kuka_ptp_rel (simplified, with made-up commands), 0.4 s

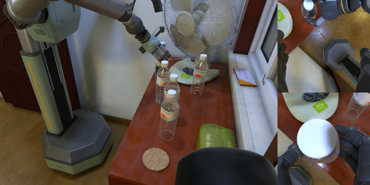R joints 121 27 -131 102 -24 -1 -146, 662 -30 987, 48 44 -76, 69 -72 2, 52, tips 0 -38 145, 23 25 147, 0 31 147, -23 28 147. L joints 146 19 -123 93 -50 48 -141, 555 28 1197, 14 -30 -94, -73 -67 10, 126, tips 0 76 145, 23 -74 147, 0 -74 147, -23 -74 147. Torso joints 685. Camera 817 -966 1438, -23 78 -58, 96 29 0

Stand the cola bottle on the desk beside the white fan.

R: PTP_REL {A1 -1.45, A2 3.89, A3 0.81, A4 5.85, A5 -1.43, A6 -4.93, A7 -1.06}
R: GRIP(36.8)
L: PTP_REL {A1 0.03, A2 0.06, A3 -0.01, A4 0.02, A5 -0.01, A6 0.02, A7 -0.03}
